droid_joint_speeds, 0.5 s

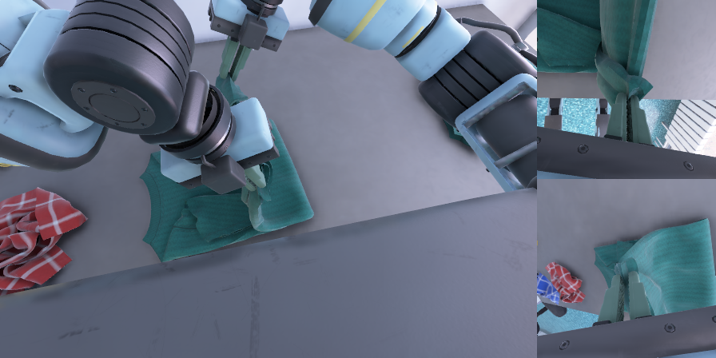R joints 103 18 -58 83 85 -91 59, 568 -17 955, -1 45 -89, 1 -89 -45, 8. L joints 113 20 -74 127 87 -86 105, 339 -23 954, 0 -33 -94, 0 -94 33, 3. Torso joints 372. Base. Head -12 63. Camera 189 -13 1253, 44 -9 -89, -20 -98 0

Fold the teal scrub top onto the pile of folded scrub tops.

[0.16, 0.16, 0.18, 0.00, 0.19, -0.22, -0.06, 0.93, 0.27, -0.41, 0.15, -0.44, 0.22, -0.15, 0.04, 0.99, 0.000, 0.000, 0.000, 0.000, 0.00, 0.00]
